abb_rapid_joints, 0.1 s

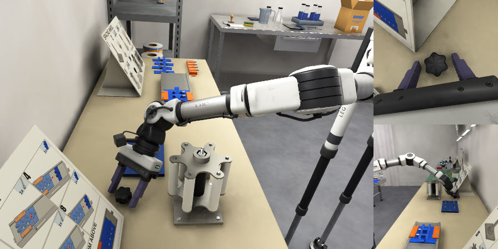R joints -17 101 122 73 111 63 -99, 954 -70 20, 52 33 -79, 53 -85 0, 66. Torso joints 672. Camera 1017 438 546, -34 -78 -52, -93 36 7
MoveAbsJ [-17.0,101.0,122.1,72.7,110.6,63.4,-99.2], vmax, fine, tool0;
g_MoveTo 65.7;
Set_torso [671.8];

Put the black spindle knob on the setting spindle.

g_MoveTo 25.7;
